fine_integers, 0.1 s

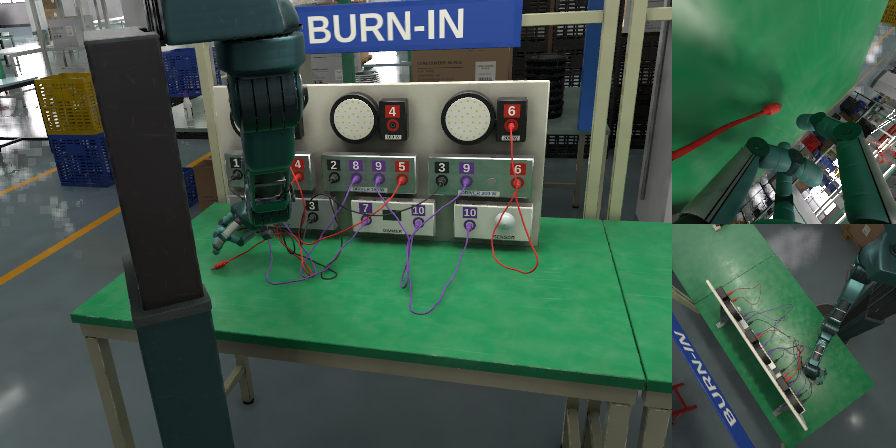R 54 507 53, -69 13 -71, -70 13 70, 38, tips 0 30 106, 23 13 153, -22 13 153. Base. Camera -152 -895 676, 32 87 -39, 93 -37 -7
5350,50706,5329,16102,-19482,-8036,3780,0,2989,10596,2251,1299,15273,-2227,1286,15267,0,0,0

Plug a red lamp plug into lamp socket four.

5332,50563,4764,16666,-19634,-7434,3796,0,2984,10598,2319,1329,15256,-2228,1305,15262,-9,0,3
